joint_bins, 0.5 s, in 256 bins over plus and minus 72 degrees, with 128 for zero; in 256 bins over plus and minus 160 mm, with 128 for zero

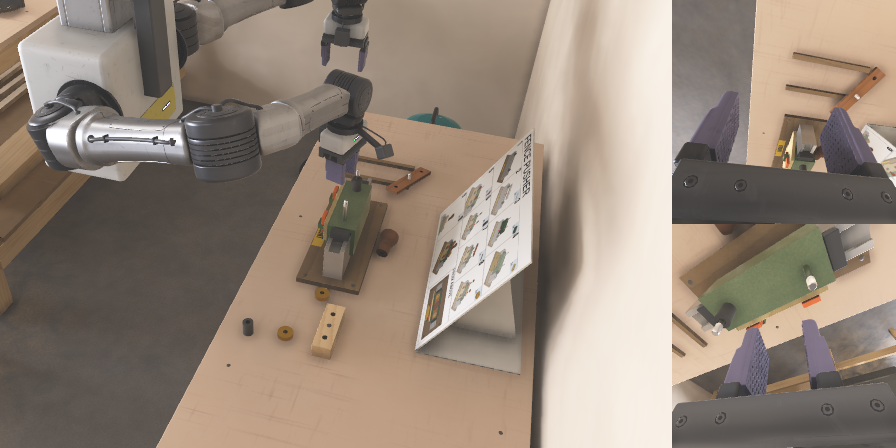R joints 111 21 -106 98 -72 79 -89, 503 -41 194, 0 0 -100, -31 -95 0, 34. L joints 92 65 -70 119 102 -108 -34, 420 321 249, 0 0 -100, 100 -1 0, 75. Torso joints 319. Base. Camera 716 -1164 989, -15 76 -63, 97 24 6

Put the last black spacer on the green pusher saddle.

131 158 121 154 121 126 132 91 128 128 128 128 128 128 128 203 128 128 128 128
